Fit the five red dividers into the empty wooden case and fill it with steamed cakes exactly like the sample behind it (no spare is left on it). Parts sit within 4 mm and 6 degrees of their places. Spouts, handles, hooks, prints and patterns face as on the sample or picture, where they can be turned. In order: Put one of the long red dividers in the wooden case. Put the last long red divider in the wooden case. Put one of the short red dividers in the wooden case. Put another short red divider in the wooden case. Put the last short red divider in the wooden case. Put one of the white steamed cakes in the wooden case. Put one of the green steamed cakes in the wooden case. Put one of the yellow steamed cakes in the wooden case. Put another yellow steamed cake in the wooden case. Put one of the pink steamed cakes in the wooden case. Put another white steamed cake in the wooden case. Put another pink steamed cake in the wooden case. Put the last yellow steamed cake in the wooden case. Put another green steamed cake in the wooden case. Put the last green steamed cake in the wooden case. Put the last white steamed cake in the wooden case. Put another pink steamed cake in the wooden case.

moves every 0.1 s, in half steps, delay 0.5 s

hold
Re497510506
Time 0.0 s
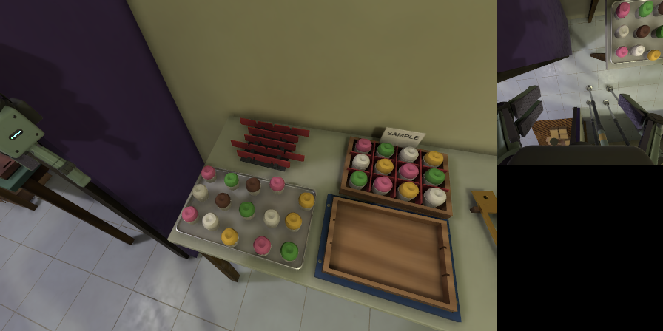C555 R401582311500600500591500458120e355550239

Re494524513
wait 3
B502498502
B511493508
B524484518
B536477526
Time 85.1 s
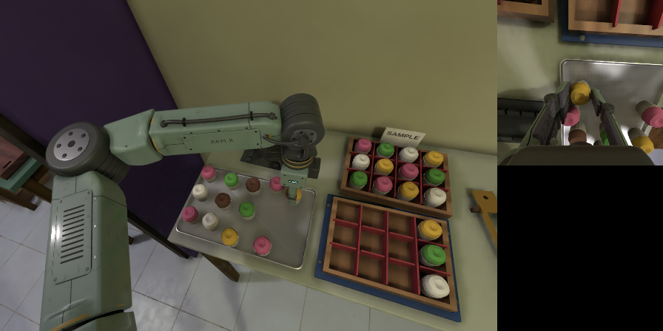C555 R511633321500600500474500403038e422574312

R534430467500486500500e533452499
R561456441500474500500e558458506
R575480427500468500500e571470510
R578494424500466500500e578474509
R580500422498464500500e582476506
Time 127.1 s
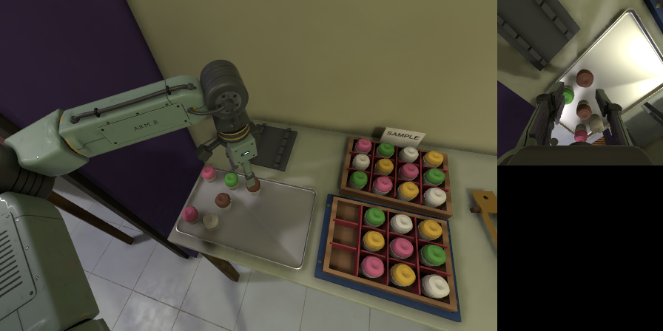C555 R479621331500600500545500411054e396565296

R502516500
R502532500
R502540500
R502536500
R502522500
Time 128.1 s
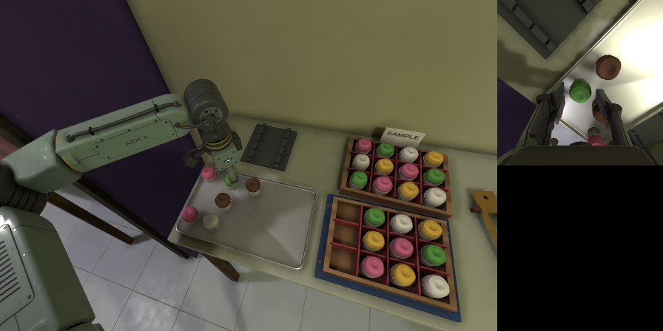C555 R471632335500600500546500411054e390572293

hold
hold
hold
hold
hold
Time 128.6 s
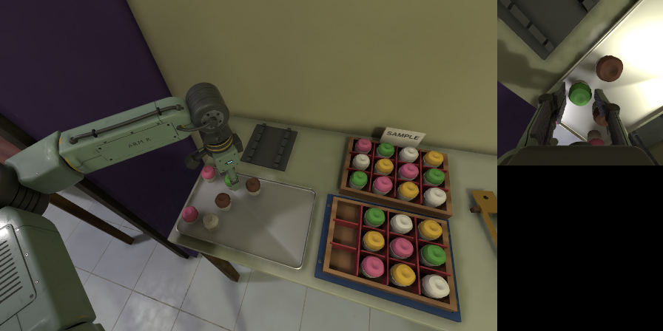C555 R471633334500600500546500411046e390573294

R500486500
R500466500e501478496
R503438496e505462495
R510420489e509456495
R538430470e519460505
R568454449e535464518
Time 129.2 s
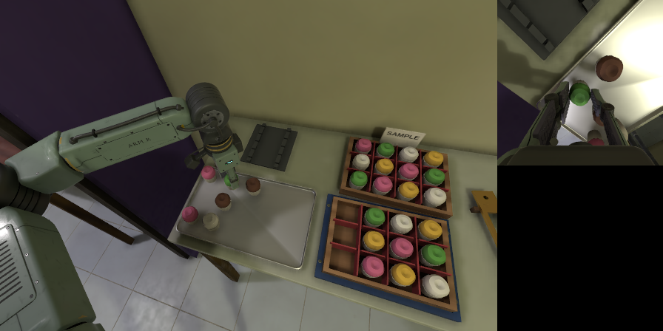C555 R471633334500600500546500411038e390573294

R582480435
R587492428
R585498429e555484534
R587502429e563478533
R589502428e572476532
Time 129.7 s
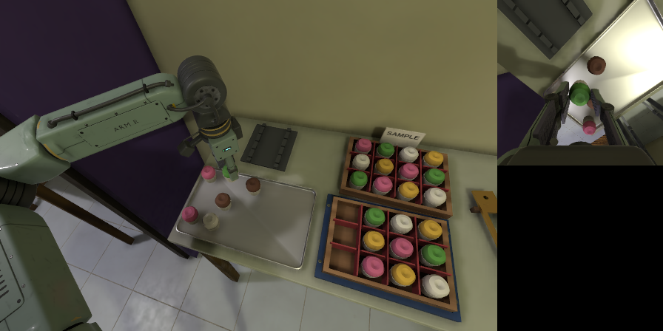C555 R474618331500600500546500411037e392564293

R587500428e578486533
R587500429e584514543
R585500431e591518540
R589502430e599500529
R587506431e599486517
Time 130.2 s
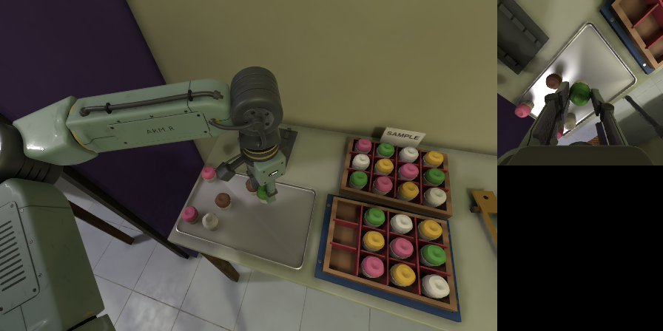C555 R497615313500600500546500411038e407558301

R578516436
R568530445
R540552468500500498500
R514564488e519524509
R502556498e505522507
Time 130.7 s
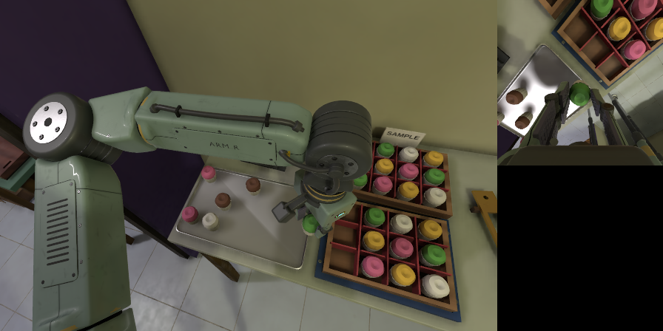C555 R520615293499600500546500411038e432557310

R500542500e501518506
R500524502
R498512502
hold
R500500500
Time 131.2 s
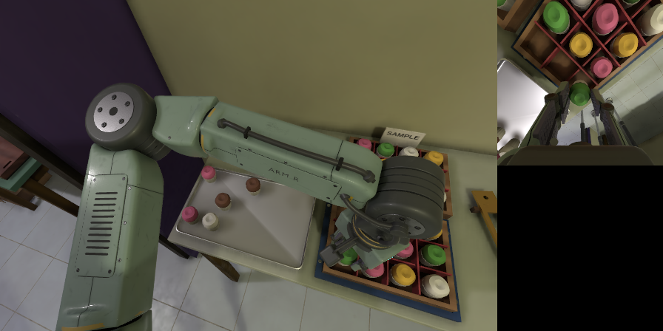C555 R534626281499600500546501411037e450559313

hold
hold
R500500500500500500511
hold
hold
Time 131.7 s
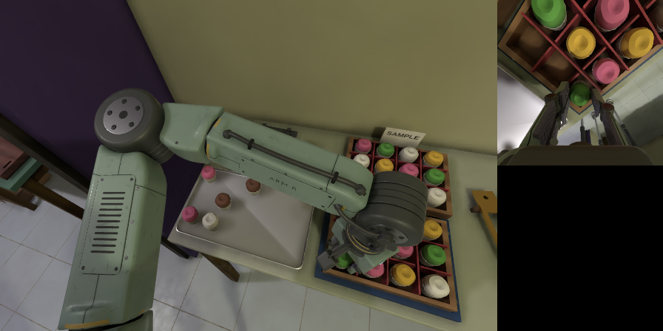C555 R534632281500600500546500411037e450561314

hold
hold
hold
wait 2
R500486500
R496470501
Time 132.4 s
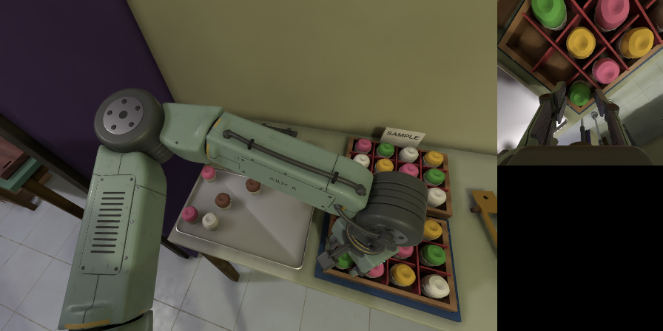C555 R534632281500600500546500411049e450561314

R476454508
R451446516500502500500
R421460523500504500500e410482483
R402480530500504502500
R395494531500504502500
R393500533500504500500
R391502532500504500500e377524457
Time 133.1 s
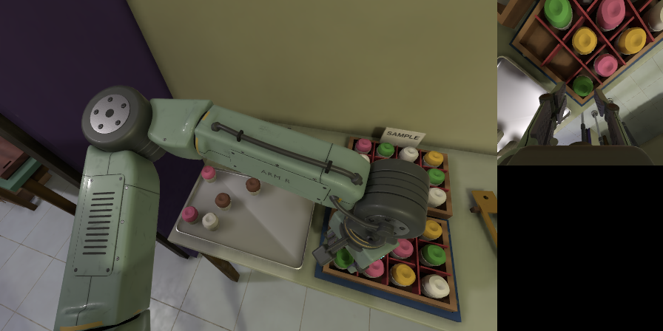C555 R530625283500600500545500411049e447559313

R391500532500504502500e385522448
R393500533500504502500e393522439
R393502533500504502500e398526432
R391502532500504502500e403534427
R395502531500504502500e415534425
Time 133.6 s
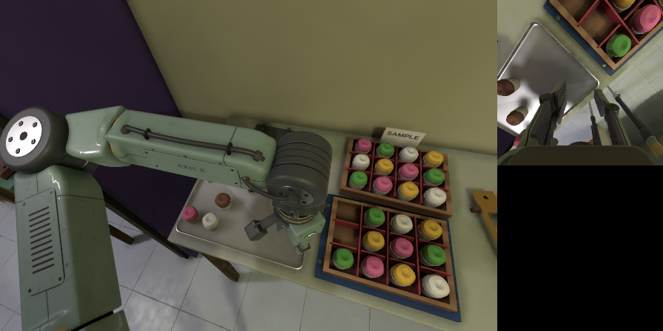C555 R504620291501600501542500409049e418560307

R399508532500504502500e426534425
R410514527500504502500e441530431
R436520520500504502500
R468522509
R487516504
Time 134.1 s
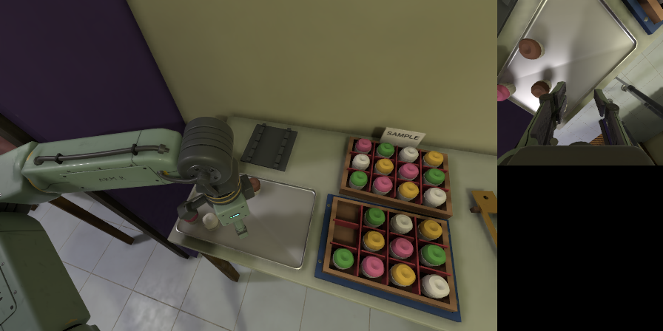C555 R475620300501600500539500408049e388568291

R498506502
hold
hold
R502514500500494500500
R504530503500490500500
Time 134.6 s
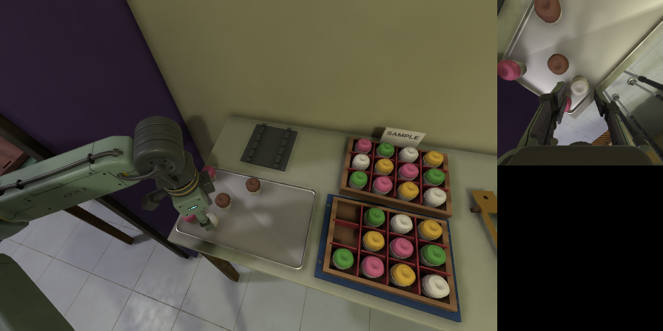C555 R458625305500600500536500407049e374576276

R504540503500492500500
R502536500
R502522498
hold
R500500500
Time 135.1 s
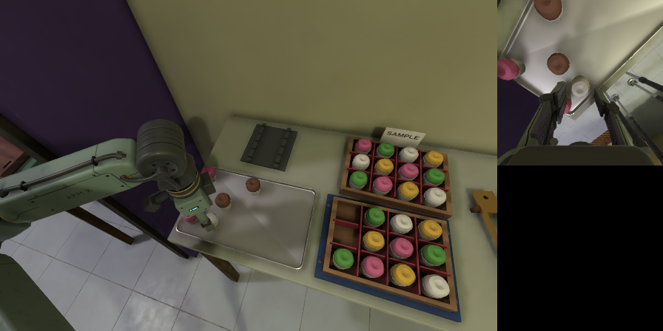C555 R459627305500600500538500408049e374577276

R498500500500500500488
hold
R500500500
hold
hold
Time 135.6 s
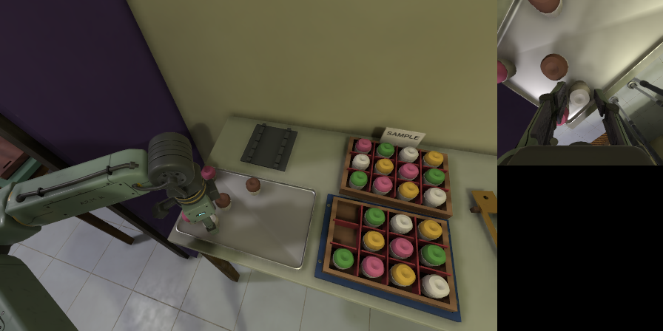C555 R459633306500600500541500409049e374581276

hold
hold
R500486500
R500468500
R502440500e506462501
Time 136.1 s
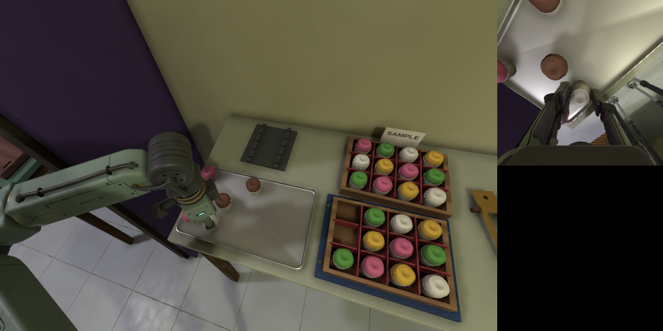C555 R459633306500600500541500409038e374581276

R512422500
R546432494
R583454490500498500500
R606476487e578454580
R610492486500498500500e588456578
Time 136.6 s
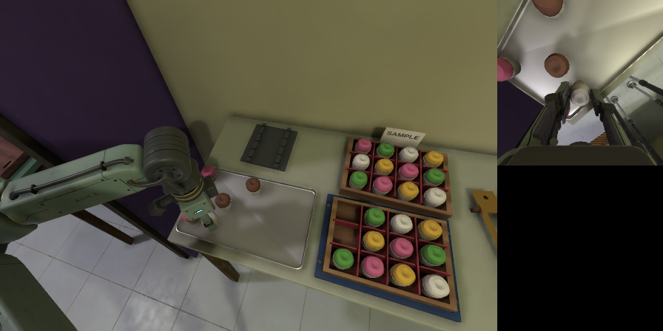C555 R459626306500600500541500409037e374577276

R610498486e593468574
R608500488500498498500e597474565
R608502488500498498500e600474557
R612502486500496498500e607478552
R612500486e610482545
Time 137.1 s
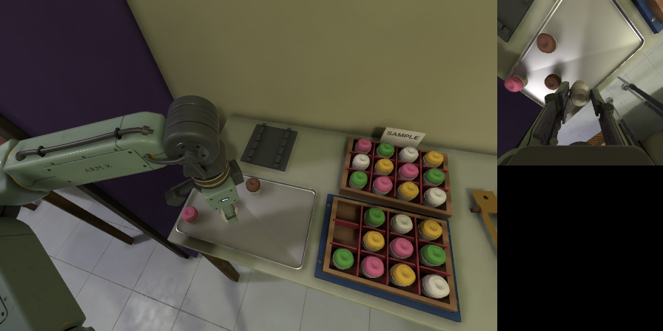C555 R477615303499600500542500409037e386567288

R608500486e610484535
R610502486500498498500e611488529
R608506488e610496523
R599518490500498498500e599504517
R581532491e581512512
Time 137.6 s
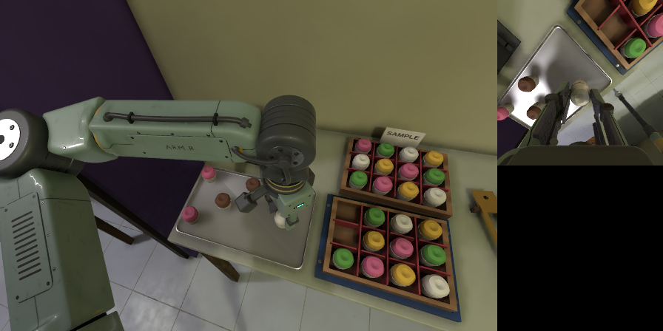C555 R506615299499600500544500410037e414558305

R550552494e549524510
R518564499e521530510
R500558502e503528509
R498542502e499520506
R498524500
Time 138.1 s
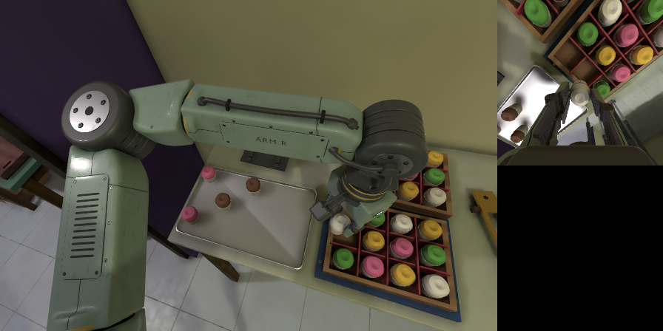C555 R534618295499600500545500411037e443556312

R500514500
hold
hold
hold
R498500500500500500511
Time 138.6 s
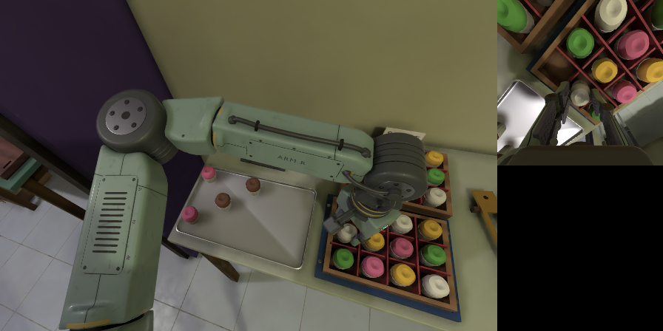C555 R538631295500600500545500411037e450562314

hold
hold
hold
hold
hold
hold
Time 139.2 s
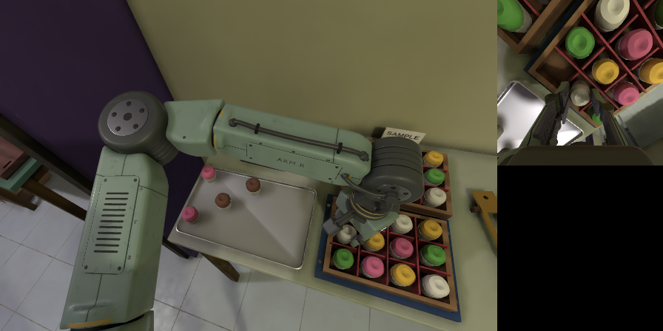C555 R538632295500600500545500411038e450563314

hold
R500488500
R498472502
R482454511
R462446520500500500506e457476491
R436460532e429482488
R417478545e411492485
R408494549e406504482
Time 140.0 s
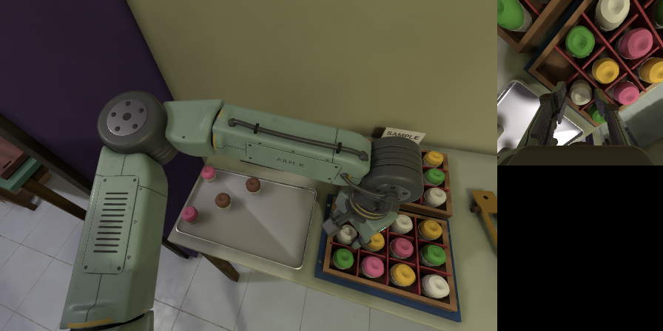C555 R538631295500600500545500411048e450563314

R407498549e406508478
R407500549e409512474
R408500549e416514472
R407502549e419512466
R404500551e423512463
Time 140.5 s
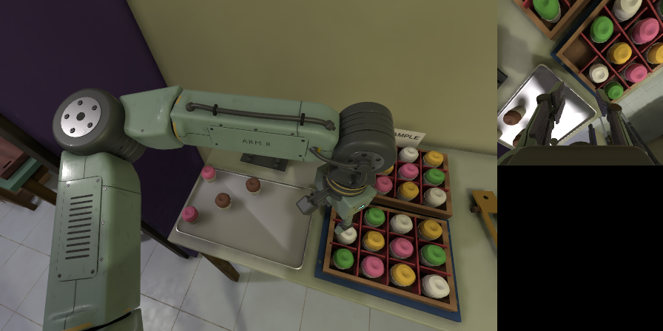C555 R525621302501600500545500411054e435558312

R404500551e429516462
R406500551e436516461
R409500547e442512460
R407500549e446510458
R408500549e454512462
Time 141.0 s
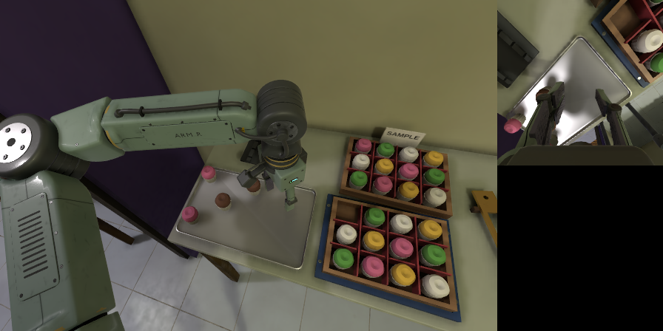C555 R501621315501600500545500411054e410562305

R407504549e458512462
R413508546
R424514542
R449520528
R473522516
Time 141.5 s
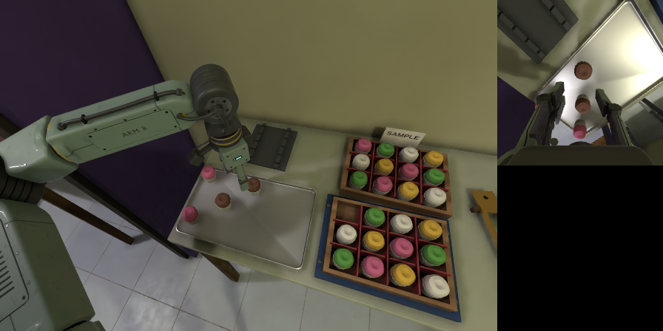C555 R476620329501600500545500411054e392566294

R491514507
hold
hold
hold
R500516500
